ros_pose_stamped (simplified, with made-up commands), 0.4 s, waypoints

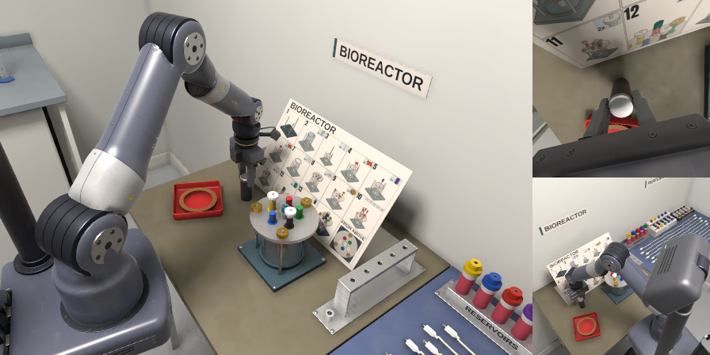R 480 293 73, -1 0 -100, 17 -99 0, 36. Base. Camera 132 -557 772, 35 72 -60, 91 -42 2
pose: {position: {x: 0.4802, y: 0.2928, z: 0.0731}, orientation: {x: -0.996, y: -0.086, z: 0.004, w: 0.000}}
gripper: {position: 0.0361}
base: {forward: 0.0000, left: 0.0000, turn_left: 0.000}

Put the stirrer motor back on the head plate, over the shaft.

pose: {position: {x: 0.4799, y: 0.2927, z: 0.0730}, orientation: {x: -0.996, y: -0.086, z: 0.003, w: 0.001}}
gripper: {position: 0.0001}
base: {forward: 0.0000, left: 0.0001, turn_left: 0.000}
